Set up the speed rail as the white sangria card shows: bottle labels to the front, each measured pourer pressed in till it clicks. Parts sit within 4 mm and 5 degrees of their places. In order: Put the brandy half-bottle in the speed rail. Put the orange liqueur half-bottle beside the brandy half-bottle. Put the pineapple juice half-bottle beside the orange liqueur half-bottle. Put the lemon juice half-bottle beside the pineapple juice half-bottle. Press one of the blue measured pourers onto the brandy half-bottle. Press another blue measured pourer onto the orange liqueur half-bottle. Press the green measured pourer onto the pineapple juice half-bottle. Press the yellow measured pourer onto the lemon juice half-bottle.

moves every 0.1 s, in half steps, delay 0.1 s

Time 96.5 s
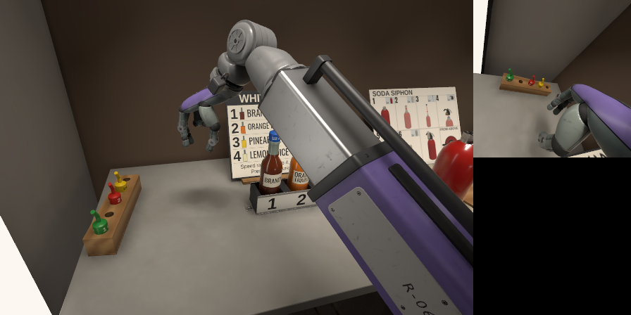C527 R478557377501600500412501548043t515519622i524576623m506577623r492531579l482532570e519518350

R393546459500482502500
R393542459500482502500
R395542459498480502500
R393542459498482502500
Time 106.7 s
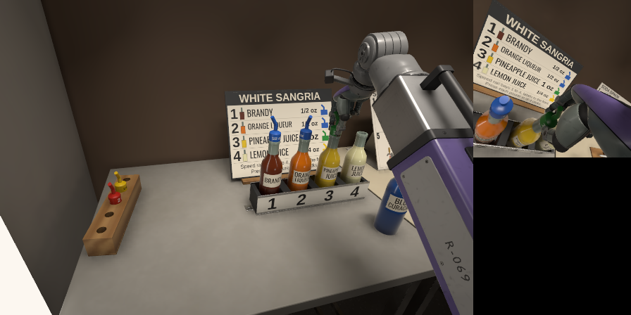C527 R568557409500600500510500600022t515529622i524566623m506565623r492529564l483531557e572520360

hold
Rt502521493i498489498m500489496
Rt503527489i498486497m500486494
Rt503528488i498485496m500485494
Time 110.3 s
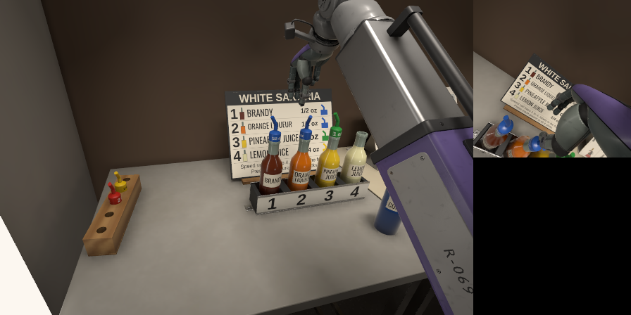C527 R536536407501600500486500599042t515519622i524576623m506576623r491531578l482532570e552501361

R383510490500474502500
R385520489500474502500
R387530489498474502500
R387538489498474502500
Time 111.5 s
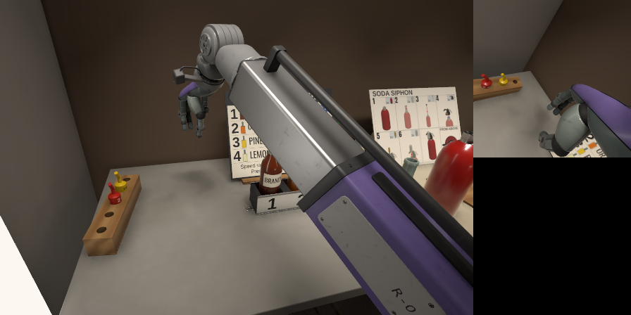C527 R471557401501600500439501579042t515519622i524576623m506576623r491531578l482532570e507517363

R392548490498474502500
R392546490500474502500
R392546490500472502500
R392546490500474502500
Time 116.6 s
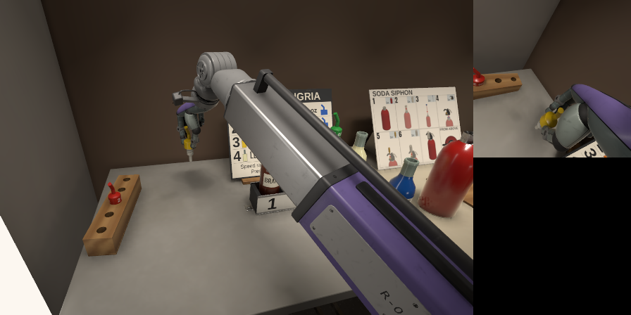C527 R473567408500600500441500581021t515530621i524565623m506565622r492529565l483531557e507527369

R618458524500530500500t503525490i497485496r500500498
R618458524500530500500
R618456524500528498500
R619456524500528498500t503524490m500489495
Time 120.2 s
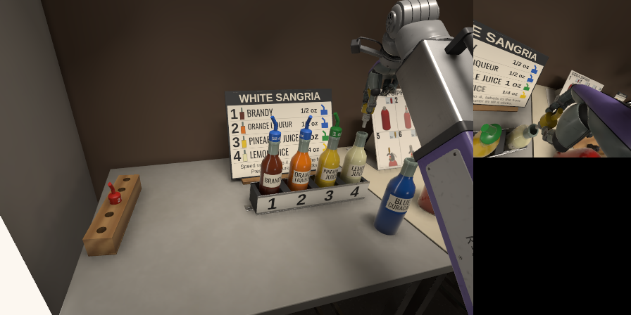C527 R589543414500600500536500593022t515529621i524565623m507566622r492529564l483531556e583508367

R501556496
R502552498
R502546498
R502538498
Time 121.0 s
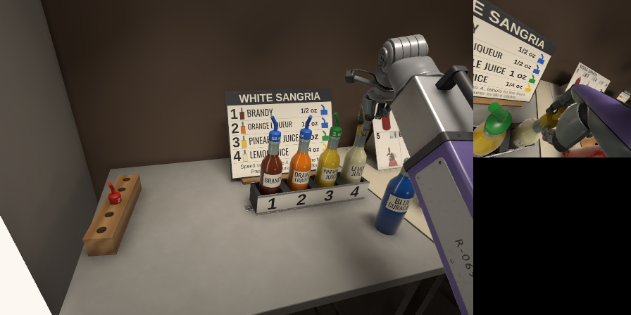C527 R589558414500600501536499593021t515530621i523566623m505565622r492529564l483531556e583521365

Rt504533484i497480494
Rm500483493
R502514500
R502504502496496501500
R502496502498494500500
R502492500t504531485i496481494m499484493
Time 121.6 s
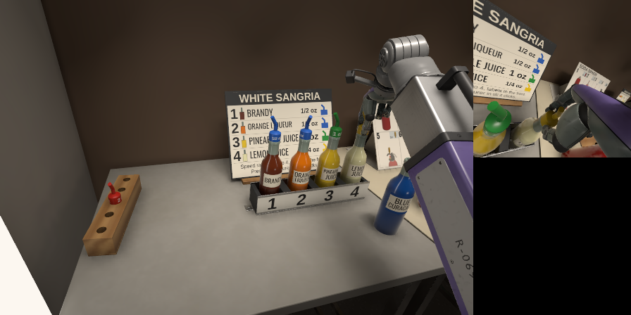C527 R589558414500600501536499593021t515531621i525566623m507566622r492529564l483531556e583521365

R502490500500496500500t504530486i497482495
R502488498t503523491i497486497m499488496
R502488498t502522492i498487497m499489496
R502490498t503524490i497486496m499488495
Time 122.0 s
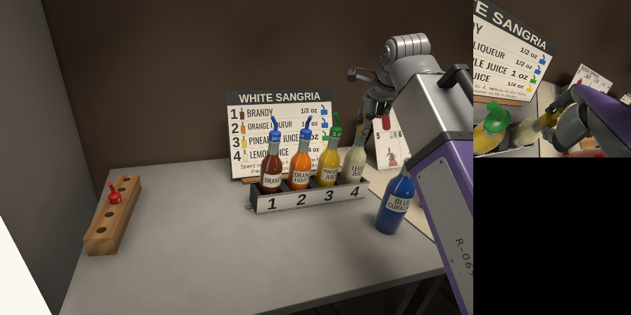C527 R589557414500600500533500594021t515530621i525566623m507566622r492529564l483531556e584520365

Ri497485496
Rt503523491i497486497
hold
hold
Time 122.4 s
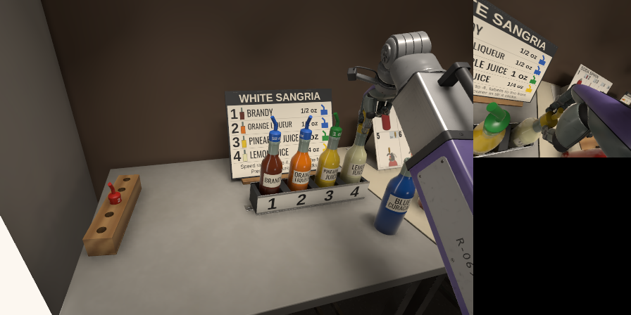C527 R589557414500600500533500594021t515530621i524567623m506566623r492529564l483531556e584520365

hold
Rt502521492i498487497m500490496
Rt501521492
Rt501520492i499488497m500491496
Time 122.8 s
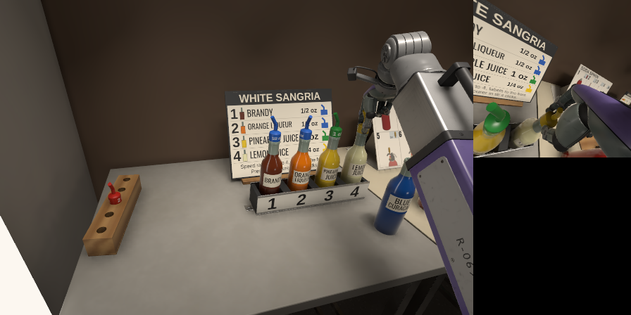C527 R589557414500600500533500594022t515530621i524566623m506566622r492529564l483531556e584520365

R502496498t501515495i499492498m500493498
R502502498t501504499i499498500m500498500r500500499
R502506498t501500500i499500500m500500499r500500501
R502504498t501499500i499500500m500500499r499500500
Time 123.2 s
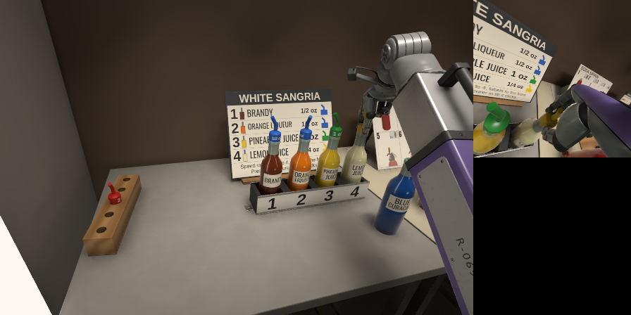C527 R589557414500600500533500594023t515529622i524567623m506567623r493529564l483531556e584520365

Ri500501500m500501500r500500499
Rt500499500i500501500m500501500r500500499
R502496498t500497500i500506500m500503500
R502478498t500493500i500508499m500508500r500500503l500500502
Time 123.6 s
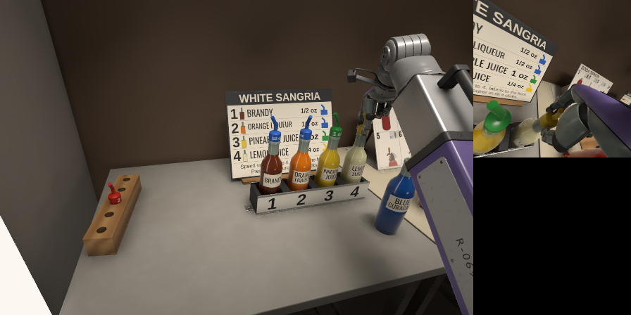C527 R589558414500600500533500594027t515527622i524569624m506568623r493529564l483531556e584521365

R502454498t500491500i500509499m500510500r499501506l499500508
R501426496t500490500i500508499m501510500l500500506
R500412490i500504500r499502509l499501509
R500410471m500502500l500501505
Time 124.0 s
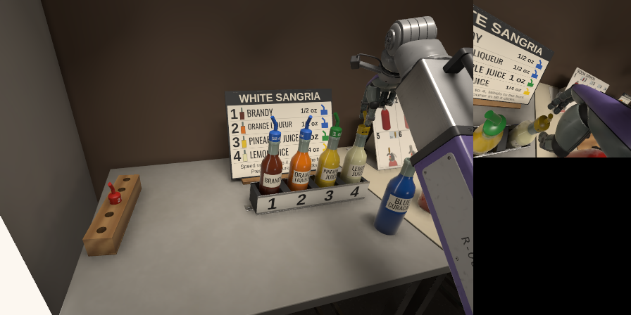C527 R589548414500600500533500594048t515517622i524580623m506579623r492529571l483531562e584514365

R499422455t500499500r500501505l499502504
R499440449l500501502
R499460457r500501502l500500504
R501480475
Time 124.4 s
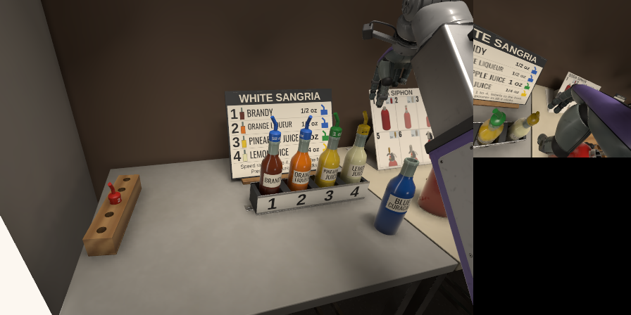C527 R589534406500600501533499594050t515515622i524580623m506580623r492531577l482533568e583501360

Rl500500501
Rl500500501
hold
R502500498
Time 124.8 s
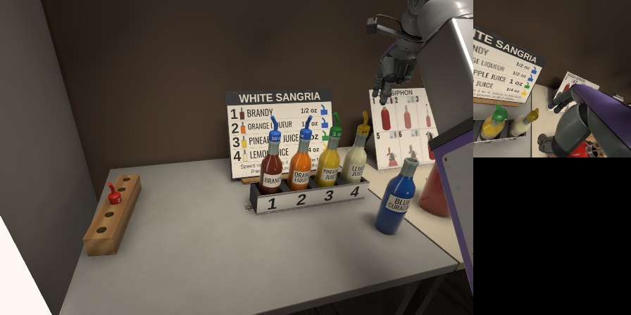C527 R589533404500600500533500594050t515515622i524580623m506580623r492532578l482532570e583499357

hold
hold
hold
hold
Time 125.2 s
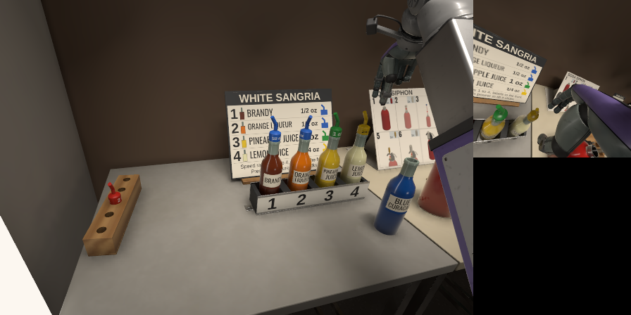C527 R589533404500600500533500594050t515515622i524580623m506580623r492532579l482532571e583499357

hold
hold
hold
hold
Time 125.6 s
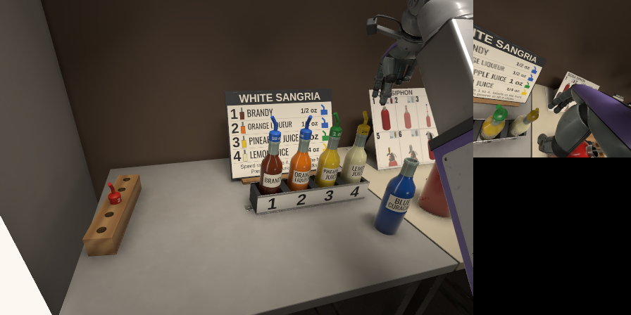C527 R589533404500600500533500594050t515515622i524580623m506580623r492532579l482532571e583499357

done
